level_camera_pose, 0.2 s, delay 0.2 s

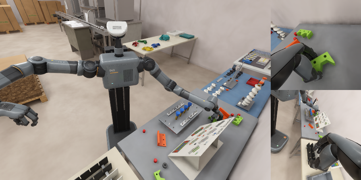R -487 487 374, 1 100 0, 100 -1 10, 33, tips 17 22 124, 26 71 125, 6 71 124, -13 40 67. L 714 875 710, -12 97 -20, -98 -15 -10, 39, tips 16 -19 123, 26 -74 125, 6 -75 124, -13 -40 65. Base. Camera 898, 1 61 79, 100 -2 0
R378622343501600500600499510033t500500500i500500500m500500500r500500500 L678719427488597480402485490039t500500500i500500500m500500500r500500500 B500500500

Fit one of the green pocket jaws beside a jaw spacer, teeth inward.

L678717427488597480402485490024t503469491i499517496m500517495r500500496
